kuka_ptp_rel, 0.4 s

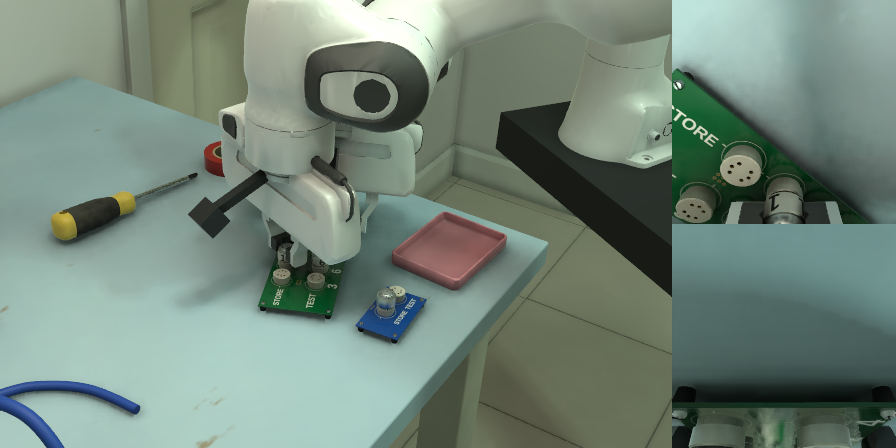R joints -55 60 61 126 -80 24 3, 600 -189 17, 23 38 -90, -85 53 0, 74. L joints 41 60 -4 60 4 60 -130, 665 -126 32, 0 0 -100, 22 -97 0, 17. Camera 980 660 595, -36 -77 -53, -92 40 4

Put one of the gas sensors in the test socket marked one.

R: PTP_REL {A1 0.10, A2 0.00, A3 -0.16, A4 -0.03, A5 -0.13, A6 -0.13, A7 0.10}
R: GRIP(62.0)
L: PTP_REL {A1 -0.03, A2 -1.33, A3 0.09, A4 0.36, A5 -0.20, A6 0.95, A7 0.08}
L: GRIP(0.4)
